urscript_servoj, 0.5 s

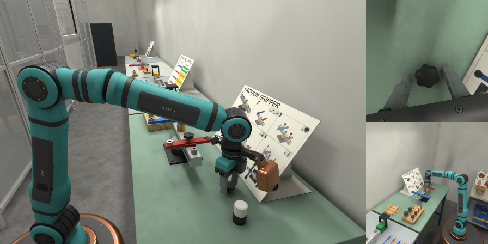R joints 43 9 98 0 73 40, 553 -464 25, 0 0 -100, 99 11 0, 55. Camera 89 -813 513, 56 72 -41, 78 -62 -2
servoj([0.7560, 0.1543, 1.7160, -0.0024, 1.2682, 0.7041])
rq_move(129)

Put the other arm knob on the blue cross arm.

servoj([0.7577, 0.1520, 1.7104, 0.0032, 1.2744, 0.7010])
rq_move(255)
